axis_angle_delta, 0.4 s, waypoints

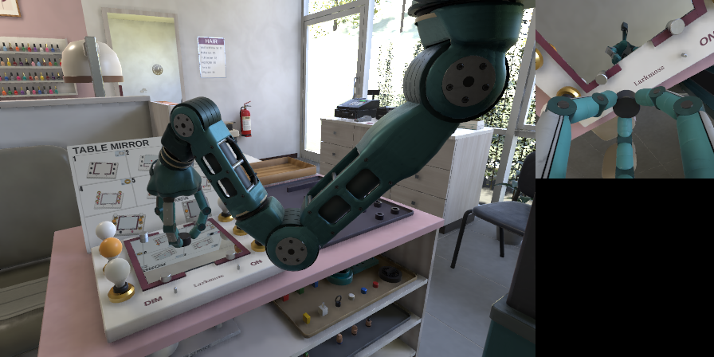R 386 326 138, 0 0 -100, -89 -45 0, 26, tips 0 -19 151, 19 11 152, -19 11 152. Base. Camera -174 456 427, 82 -49 -30, -52 -86 -2

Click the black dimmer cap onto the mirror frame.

position: -2.7 3.0 -2.5; rotation: 0.08 0.06 1.00 4.1; gripper: 1.2; thumb: 0.0 1.0 -0.5; index: -1.5 -0.9 -0.7; middle: 1.4 -0.8 -0.7
base: 0.0 0.0 0.0
